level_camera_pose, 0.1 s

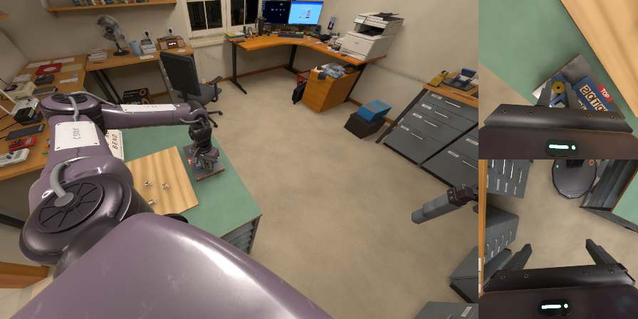R 370 281 69, 0 100 0, -82 0 58, 110. L -146 596 456, 0 100 0, -95 0 30, 25. Base. Head 35 50. Camera 661, 0 77 64, 100 0 0
R592570267500600500418500558110 L464649364500600500405500530025 B500500500 E500500

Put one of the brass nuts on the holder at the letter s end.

L464650364500600500405500530015
